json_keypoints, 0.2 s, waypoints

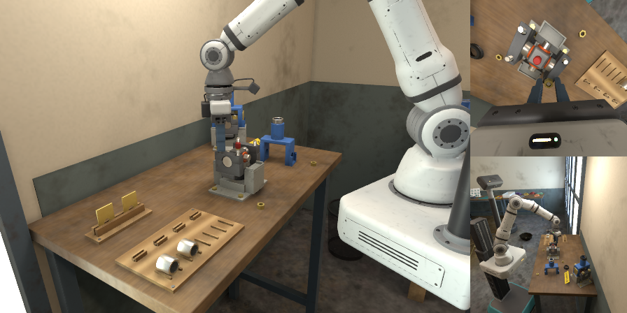R 427 345 136, 0 0 -100, -88 47 0, 24. Base. Camera -253 770 407, 77 -53 -36, -57 -82 -2
{"arm": {"points": [426.4, 344.8, 255.5, 446.1, 334.3, 135.6, 407.3, 355.2, 135.5]}, "base": [0.0, 0.0, 0.000]}

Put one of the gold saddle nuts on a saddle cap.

{"arm": {"points": [426.4, 344.8, 255.5, 449.4, 333.1, 135.5, 404.1, 356.5, 135.4]}, "base": [0.1, 0.0, 0.000]}
